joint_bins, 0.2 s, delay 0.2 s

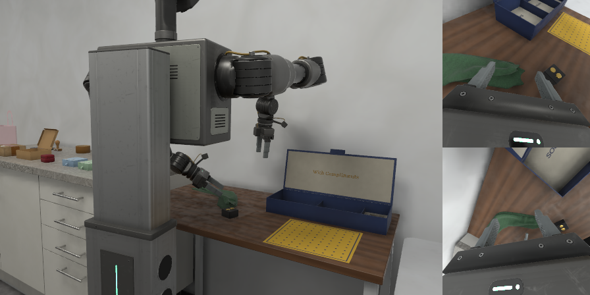R joints 98 19 -105 85 -69 5 28, 606 -134 228, 13 11 -99, -77 -62 -17, 75. L joints 55 34 -102 107 -3 -19 -125, 458 1 75, 32 -78 -54, -94 -34 -5, 85. Torso joints 800. Base. Camera -773 -544 420, 91 40 -12, 41 -91 2

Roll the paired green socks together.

128 128 128 128 128 128 128 174 128 127 128 126 128 129 128 197 128 128 128 128
